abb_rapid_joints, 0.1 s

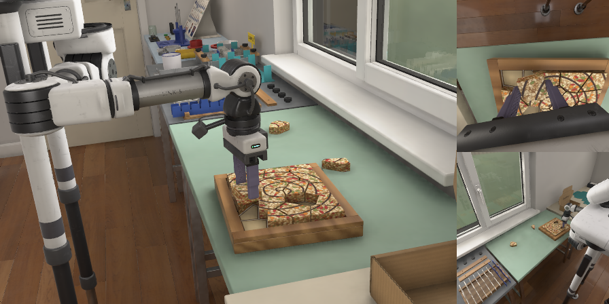R joints 108 94 -89 118 94 -89 1, 527 -322 86, 1 0 -100, -17 99 0, 50. Torso joints 565. Base. Camera 321 -1262 542, 17 92 -37, 98 -21 -7
MoveAbsJ [107.5,93.8,-88.5,118.0,94.1,-89.2,0.8], vmax, fine, tool0;
g_MoveTo 50.1;
Set_torso [565.0];
Set_base [0.0,0.0,0.0];

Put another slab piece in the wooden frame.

MoveAbsJ [108.0,94.0,-89.5,112.3,93.4,-88.8,7.1], vmax, fine, tool0;
g_MoveTo 48.0;
